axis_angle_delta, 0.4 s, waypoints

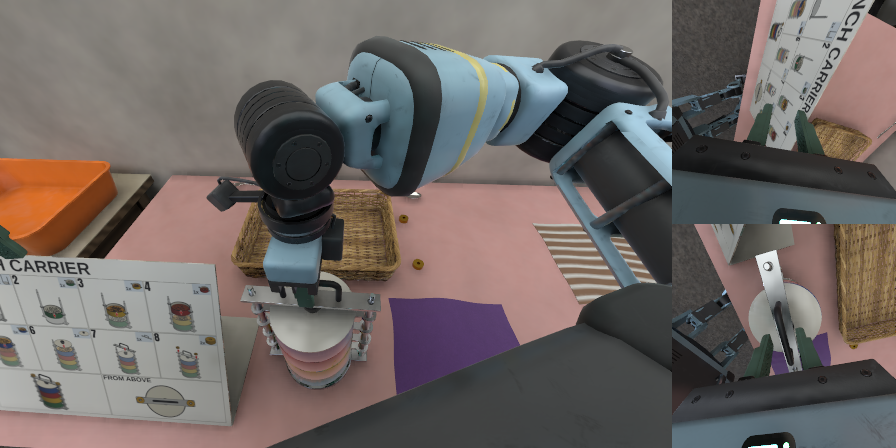R 352 -48 1061, 0 0 -100, 92 -38 0, 33. L 439 279 1131, 0 0 -100, 97 -25 0, 32. Base. Head -18 46. Camera 162 -25 1370, 66 -22 -72, -31 -95 0

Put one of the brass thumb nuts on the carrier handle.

right position: 0.0 0.0 1.2
base: 0.0 0.0 0.0
